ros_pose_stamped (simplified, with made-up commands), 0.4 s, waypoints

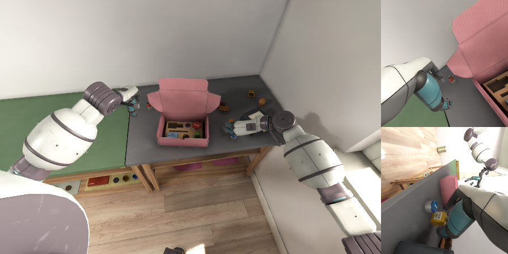R 669 -60 47, 60 44 -67, -52 85 8, 35, tips 21 20 154, 21 96 155, 9 54 93. L 576 399 154, 17 4 -98, -96 -21 -17, 34, tips 21 -20 154, 22 -95 155, 9 -54 93. Base. Camera 114 18 711, 59 15 -79, 25 -97 0
right_pose: {position: {x: 0.6686, y: -0.0596, z: 0.0466}, orientation: {x: -0.233, y: 0.883, z: 0.147, w: 0.380}}
right_gripper: {position: 0.0351}
right_thumb: {thumb_x: 0.0211, thumb_y: 0.0195, thumb_z: 0.1537}
right_index: {index_x: 0.0212, index_y: 0.0959, index_z: 0.1546}
right_middle: {middle_x: 0.0085, middle_y: 0.0543, middle_z: 0.0931}
left_pose: {position: {x: 0.5759, y: 0.3990, z: 0.1541}, orientation: {x: -0.775, y: 0.626, z: -0.055, w: 0.069}}
left_gripper: {position: 0.0342}
left_thumb: {thumb_x: 0.0211, thumb_y: -0.0200, thumb_z: 0.1535}
left_index: {index_x: 0.0217, index_y: -0.0949, index_z: 0.1546}
left_middle: {middle_x: 0.0087, middle_y: -0.0543, middle_z: 0.0926}
base: {forward: 0.0000, left: 0.0000, turn_left: 0.000}

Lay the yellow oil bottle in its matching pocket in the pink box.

right_pose: {position: {x: 0.6693, y: -0.0601, z: 0.0363}, orientation: {x: -0.236, y: 0.881, z: 0.148, w: 0.382}}
right_gripper: {position: 0.0212}
right_thumb: {thumb_x: 0.0212, thumb_y: 0.0295, thumb_z: 0.1535}
right_index: {index_x: 0.0220, index_y: 0.0848, index_z: 0.1547}
right_middle: {middle_x: 0.0085, middle_y: 0.0543, middle_z: 0.0928}
left_pose: {position: {x: 0.5761, y: 0.3990, z: 0.1543}, orientation: {x: -0.775, y: 0.626, z: -0.055, w: 0.069}}
left_gripper: {position: 0.0347}
left_thumb: {thumb_x: 0.0215, thumb_y: -0.0206, thumb_z: 0.1535}
left_middle: {middle_x: 0.0087, middle_y: -0.0548, middle_z: 0.0914}
base: {forward: 0.0000, left: 0.0005, turn_left: -0.001}
